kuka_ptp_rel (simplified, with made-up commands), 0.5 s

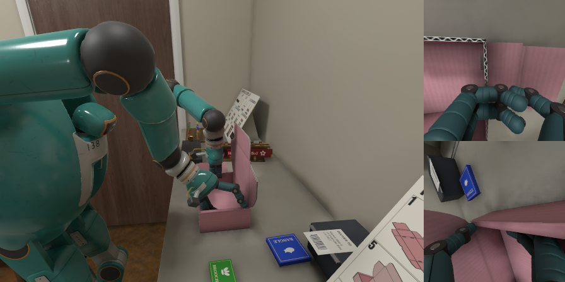R joints 102 41 -123 112 31 -67 -40, 522 -157 47, 71 -14 -69, -66 23 -72, 50, tips 0 -40 145, 12 28 146, -12 28 146. L joints 84 25 -81 73 77 -86 -25, 496 53 27, 2 17 -99, 1 99 17, 0, tips 0 31 129, 12 23 93, -12 23 89. Torso joints 482. Base. Camera 430 -647 425, 8 94 -33, 100 -9 -2

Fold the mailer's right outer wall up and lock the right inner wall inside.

R: PTP_REL {A1 -0.03, A2 -0.10, A3 0.03, A4 -0.10, A5 -0.02, A6 -0.04, A7 0.03}
R: GRIP(34.7)
R: SET_thumb({thumb_x 0.0, thumb_y -1.9, thumb_z 0.1})
R: SET_index({index_x 0.0, index_y 1.9, index_z -0.5})
R: SET_middle({middle_x 0.0, middle_y 1.2, middle_z -0.1})
L: PTP_REL {A1 0.06, A2 0.06, A3 0.02, A4 0.10, A5 0.00, A6 -0.03, A7 0.05}
